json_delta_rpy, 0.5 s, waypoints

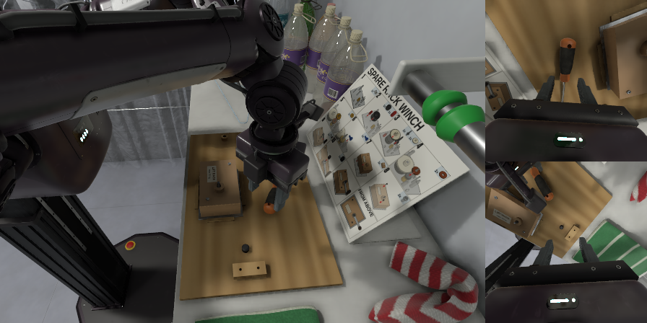R 480 -170 235, 0 1 -100, 64 -77 -1, 52. L 543 -7 86, 0 1 -100, -91 41 0, 46. Base. Camera 411 -460 626, 6 69 -72, 100 -9 0

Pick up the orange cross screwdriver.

{"right": {"position": {"x": 0.2, "y": -1.2, "z": -0.8}, "rotation": {"roll": -0.4, "pitch": 0.0, "yaw": 0.0}}, "left": {"position": {"x": 2.6, "y": 2.3, "z": -21.6}, "rotation": {"roll": -0.4, "pitch": 0.0, "yaw": -0.5}}}
